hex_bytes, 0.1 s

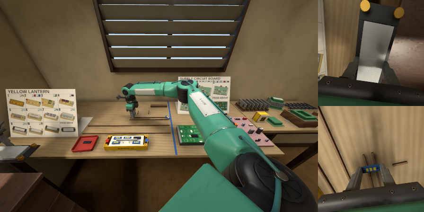R -191 508 622, 1 100 0, 5 0 100, 43. L -680 421 266, 0 100 1, 2 1 -100, 57. Base. Camera 548, 0 56 83, 100 0 0

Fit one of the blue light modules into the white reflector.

8027FE7AF800800800A4C80080080080080080085F800800800
